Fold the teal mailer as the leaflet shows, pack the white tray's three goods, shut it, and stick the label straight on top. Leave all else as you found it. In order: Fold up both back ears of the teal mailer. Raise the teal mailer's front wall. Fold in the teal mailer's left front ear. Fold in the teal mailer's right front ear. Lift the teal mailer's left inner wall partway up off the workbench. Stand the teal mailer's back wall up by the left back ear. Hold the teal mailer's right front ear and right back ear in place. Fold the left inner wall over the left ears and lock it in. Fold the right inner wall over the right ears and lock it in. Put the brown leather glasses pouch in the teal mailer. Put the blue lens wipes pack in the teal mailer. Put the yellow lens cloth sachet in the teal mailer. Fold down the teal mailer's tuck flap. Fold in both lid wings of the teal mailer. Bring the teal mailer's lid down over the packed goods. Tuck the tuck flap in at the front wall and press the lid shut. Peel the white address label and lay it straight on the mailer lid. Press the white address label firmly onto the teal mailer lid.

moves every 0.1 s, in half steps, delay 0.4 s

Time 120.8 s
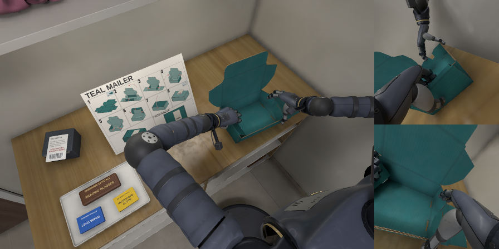C560 R599701381484598506472489595096t515481619i521613620m504614621r487615617l472611598e691636336 L548707367522592532412533466037t516476625i521423626m503425626r487429622l472431609e473623298

hold
R500504500t500502501m499499501r501496502l500498501
Rt500510505i500491505m499490503r500488504l500491506
R500506500t500512505i500490505m499488503r500486504l500490507
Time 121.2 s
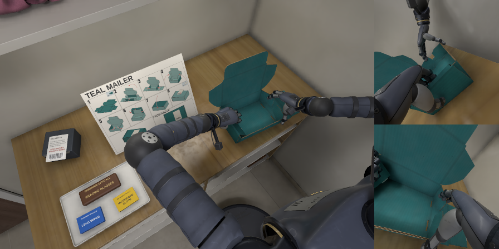C560 R599701381484598506472489595096t515481619i521613620m505613622r487615618l472611598e691636336 L548707367522592532412533466037t516476625i521423626m503425626r487429622l472431609e473623298

R500508502t500502501i500488505l500495504
R500508504t501504501i500501499m499504499r501498501
Rt500505501i500503499m500506499 Lt498492498m501502499r500501500
R500504502i500504498
Rt500511503i500496502m500496501r500496500l500497501
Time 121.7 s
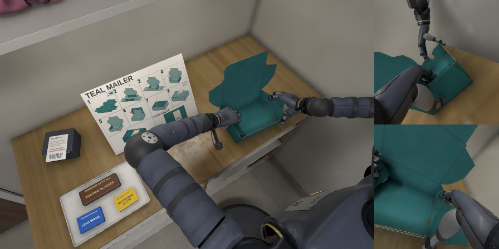C560 R599702381484598506472489595096t514483621i521607623m505605624r487607621l472604602e691636336 L548707367522592532412533466037t516476625i521424626m503425626r487429622l472431609e473623298

R500502502t500510503i500494502
Rt500511504i500493503m500493502r500495500l500497502
Rt501502501i500497501m500496501r500499500l500502499
Ri500499500m500498500r500501500 Li500508499r500501500
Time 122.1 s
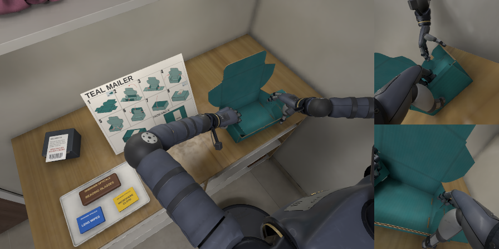C560 R600703381484598506472490595096t515488622i521606623m504607624r488604622l472602603e691637336 L548707367522592532412533466037t516476624i521424626m504426626r487430622l472431609e473623298

Ri500501499l500502499
Rt501499500i500500499
R500500500 L500500500500500500500
hold
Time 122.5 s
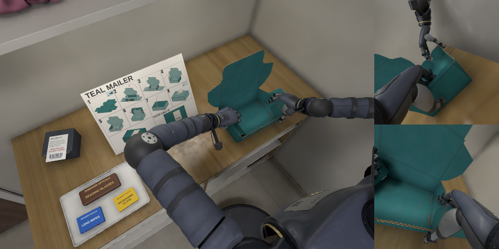C560 R600703381484598506472490595090t514495625i521600626m504601626r488599622l472598606e691637336 L548707367522592532412533466037t516476624i521424626m504426626r487430622l472431609e473623298

hold
Rt501502500
hold
Rt501502500
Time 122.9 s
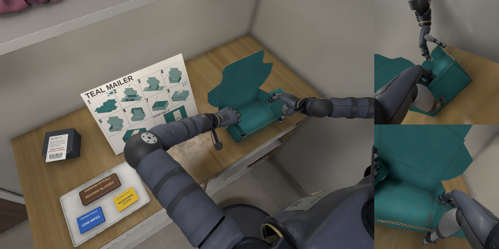C560 R600703382484598506472490595093t515492624i521600625m504600625r488600622l472600605e691637336 L548707367522592532412533465037t516476624i521424626m504426626r487431622l472431609e473623298

R498500502
hold
Rt499500500
hold
hold
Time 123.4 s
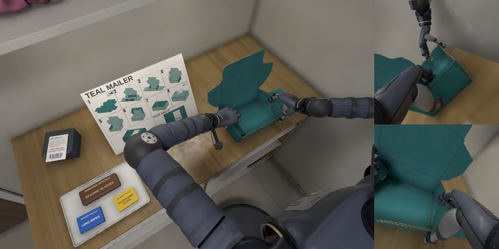C560 R600703382484598506472490595091t515494624i521600625m504600625r488600622l472600605e691637336 L548707367522592532412533465037t516476624i521424626m504426626r487431622l472431609e473623298

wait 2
R498498500
Rt501500500
hold
Rt501501501
hold
Rt501500501i500501501m500501500r500501500l500501500
R502486498t501493497i500509497m500509498r500510498l500505497 Lt499492499r500502500
R502470496t501481491i500517492m500517494r500514495l500511492
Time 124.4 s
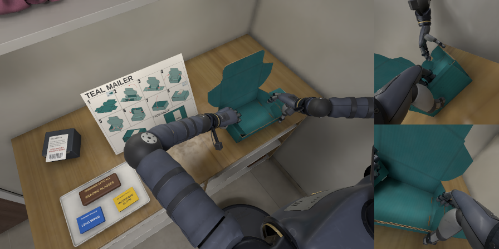C560 R599703382484598506472490595092t515493624i521600625m504600625r488600622l472600605e690637336 L548707367522592532412533465037t516476624i521424626m504426626r487431622l472431609e473623298

R500464498t504475485i500519489m500518491r500516492l500516488
R500468502t500484490i500517489m500513492
R498480508t501493496i501511492m500509494r500509494
R495494510502496498500i500504496r500507495l499505496 Lr501503499
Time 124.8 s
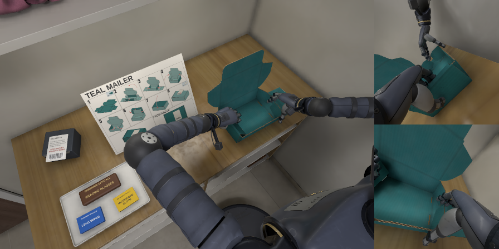C560 R599702382483598506472489595096t515491624i521603625m504602625r488603622l472600604e691636336 L548707367522592532412533465037t516476624i521424626m504426626r487431622l472431609e473623298

R493500510t500501500
R493502510502496498500t498501499l499504496
R493502512504496498500l499504496
R493502512504496500500
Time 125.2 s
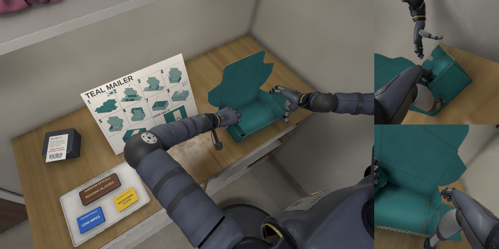C560 R599695382484598506472489595096t517469612i521622614m504621616r488619614l473613596e692634336 L548707367522592532412533466037t515477625i521424626m504426626r487431622l472431609e473623298

R493502510504496500500
R493502510504494498500
R496508506
R498516502
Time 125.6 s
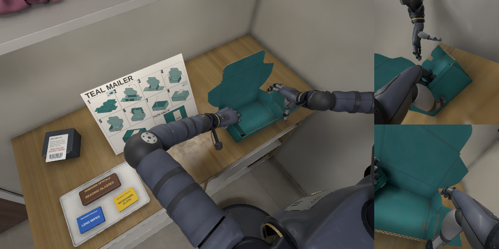C560 R598696384485599508469488594096t516470612i521623613m504624614r487624610l472616593e690635337 L548707367522592532412533466036t516477625i521424626m504426626r488432622l472431609e473623298

R500514500
hold
hold
R502504500498500498500
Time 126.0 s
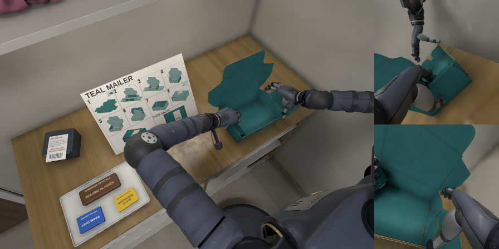C560 R597696386485598510465486593096t515470612i521623613m504624614r487624610l472618591e689636337 L548707367522592532412533466036t516477625i521424626m504426626r488432622l472431609e473623298

R504508500494500498500
R502510500
R500510498498500498500 Lt500491498i501507499r500501500
R500508498
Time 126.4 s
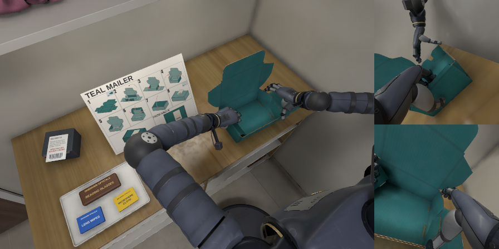C560 R597698387485598510465486593096t515470612i521623613m504624614r487624610l472618591e689636338 L548707367522592532412533466036t516477625i521424626m504426626r488432622l472431609e473623298

R500506500
hold
hold
R500504500t500498499i500496503m500495503r500497503l500495504
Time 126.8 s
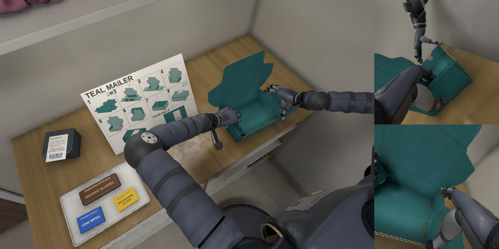C560 R597700386487599507465489593096t515470612i521623613m504624614r487624610l471618591e689637338 L548707367522592532412533466036t516477625i521424626m504426626r488432622l472431609e473623298

R498506500500498502500i500488509m500487509r500489508l500489509
R496504498502496502500i500488508r500489508
R498506496500496500500i500492505m501486509r500489507
R498508496498496500500i500494503m500490504r500495503
R496508496496494500500t500501501i500498501r500497502 Lt500492498r500503499
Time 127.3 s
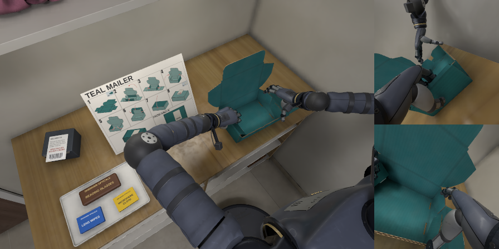C560 R597701386487599507465489593096t515469612i521622613m504624614r487624610l472617592e689637338 L548707367522592532412533466036t516476624i521424626m504426626r488431622l472431609e473623298

R496508496t500513507i500491503m500493501
R498506496496496500500t501527512i500483504m500489502
Rt502537512i500478504m500485503r500496502l499500500
Ri500485503m500488503l500499501
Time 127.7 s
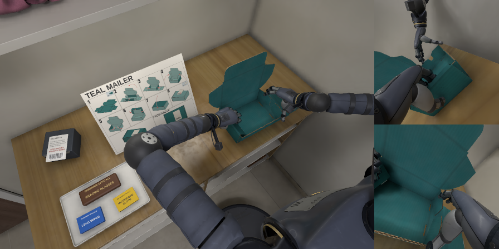C560 R597700386485598510463485592096t515468611i521611621m504617621r488611619l472605602e689637337 L548707366522592532412533466036t516476624i521424626m504426626r488431622l472431609e473623298

Rt502529505i500486502m500484504r500491501l500495503
Rt500486497i501520496m500506500r500502499l500504497 Lt497492499m500502499
Rt501477495l500504497
Rt501473494m500511499l500504497
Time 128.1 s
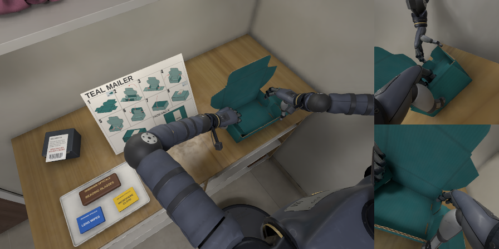C560 R596700385485598509460485591096t514485620i521594626m504609622r488609620l472604602e690637337 L548707366522592532412533466036t516477624i521425626m504427626r487432622l472431609e473623298

Rt500491498l499504498
R500500500t500501500 L500500500500500500500
Rt500505502m500503500
Rt500504501m501503499l500503498
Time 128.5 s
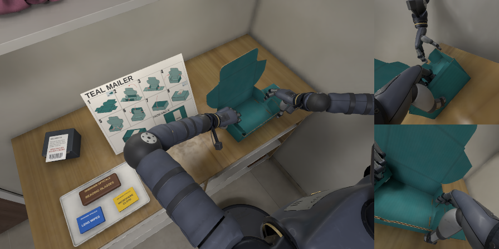C560 R596701385485599508460487591096t515491623i521602625m504605624r488607621l472603603e689637337 L548707367522592532412533465036t517476624i521424626m504428625r488434621l472431609e473623298

Rm501503499
hold
R500502500
hold
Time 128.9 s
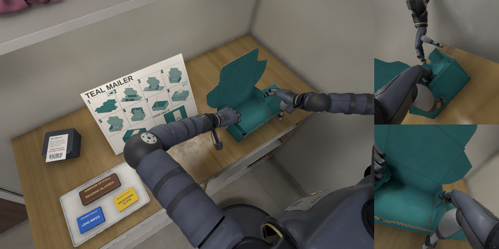C560 R596700385485598508460486591096t515483621i522609623m504608624r488609620l472606601e689637337 L548707367522592532412533465036t517477625i521424626m504428625r488434621l472431609e473623298

hold
R500484500t500494496i499506496m500508495r500506496l500504497
R500468500t500492496i499508495m500512493r500509495
R498466506m500508495l500504497
R493474512498498498500t500496498m500502499l500504497
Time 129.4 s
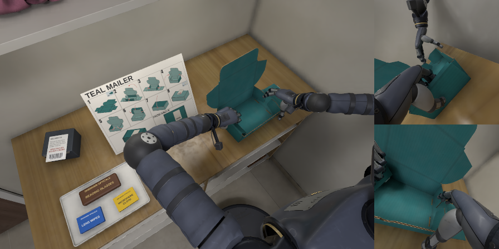C560 R596701385485598508460486591096t515485621i522609623m504610624r488609620l472607601e689637337 L548707367522592532412533465036t517477625i521424626m504428625r488434621l472431609e473623298

R489484521492492494500t499499499r500501499l500504497
R489494527485486489500m500498501l499504497
R488498531481482487500t500500499l499503497
R488500529483482489500
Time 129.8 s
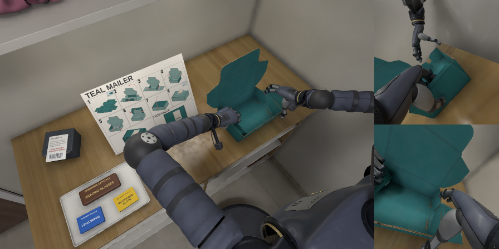C560 R596696386485598508460486591096t515478618i521615618m504619618r488617616l473609599e690635337 L548707367522592532412533465036t516477625i521424626m504428625r488434621l472431609e473623298

R491504518488488493500t501499500
R496508506
R500506500
hold
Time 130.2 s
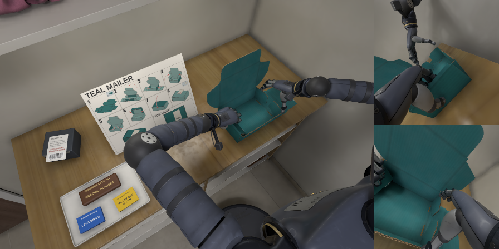C560 R594694391492600497451498587096t514477617i521617618m504618619r487618615l472613596e685634342 L548707366522592532412533465036t516477625i522425626m504428625r488433621l472431609e473623298

hold
hold
R507502490500506500500
R511506483500512500500
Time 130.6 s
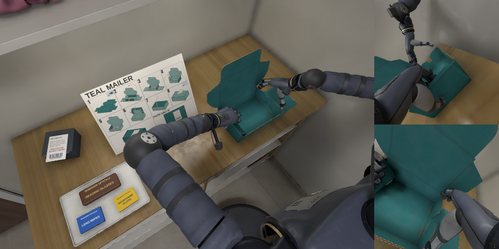C560 R593695393495600492447504585096t515477617i521617618m504618619r487618615l472612597e682634344 L548707367522592532412533465036t516477625i522425626m504428625r488433621l472431609e473623298

R509508486
R502508494
R500508500
R498508500
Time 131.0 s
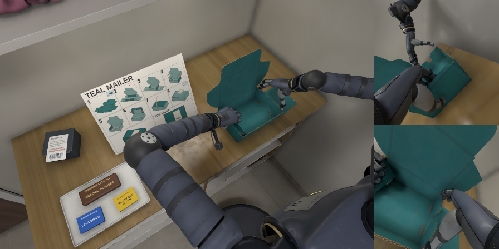C560 R594695392495600492450504586096t515477617i521617618m504618619r487618615l472612597e683634344 L548707367522592532412533465036t516477625i522425626m504428625r488433621l472431609e473623298

R500510498
R502512494 Li500506499m500500501
R506514492
R507514490m499498501
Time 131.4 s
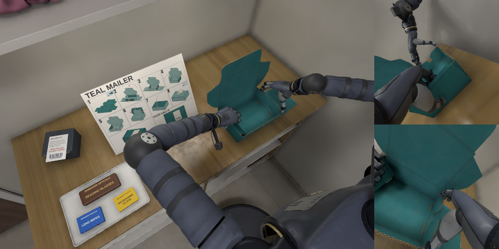C560 R595696390494600492452504587096t515477617i521617618m504618619r487618615l472612597e684634343 L548707366522592532412533465035t516477625i522425626m504428625r488433621l472431609e473623298

R507514490
R507514490m499495503
Rm500494503
R502512496
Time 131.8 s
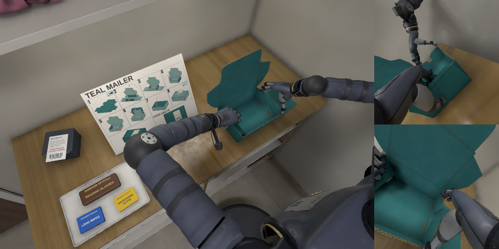C560 R595697390494600494451502587096t515477617i521617618m505621617r487618615l472612597e685634342 L548707366522592532412533465036t516477625i522425626m504427626r488433621l472431609e473623298

R502512498m500493503
hold
Rm500494503
hold
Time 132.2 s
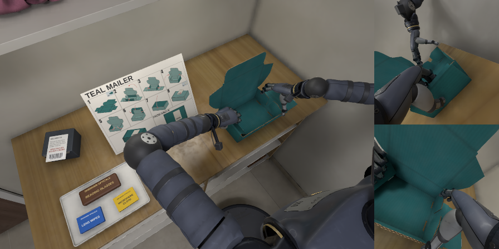C560 R596698388493600494451502587096t516476617i521617618m504620618r487618615l472612597e686635341 L548707366522592532412533465036t515477625i522425626m504427626r488433621l472431609e473623298

hold
Rm500498502
R500512498496500498500
R502516498500502502500
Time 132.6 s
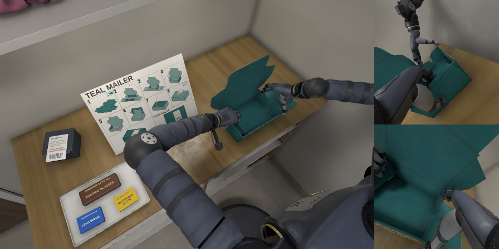C560 R596698388493600494451502587096t515477617i521617618m504616619r487618615l472612597e686635341 L548707366522592532412533465036t515477625i522425626m504427626r488433621l472431609e473623298

R502518496506500504500m500500501
R504520496508500504500
R502522498508500506500
R502520498508500506500m499500501
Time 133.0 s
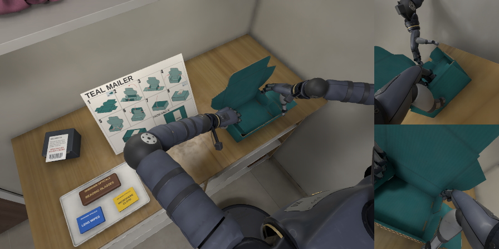C560 R596698388493600495452501588096t515477617i521617618m504615620r487618615l472612597e686635341 L548707366522592532412533465036t515477625i522425626m504427626r488433621l472431609e473623298

R502518498504500504500m499499501
R500516498500500502500
Rm500497501
Rt499501500m500496501
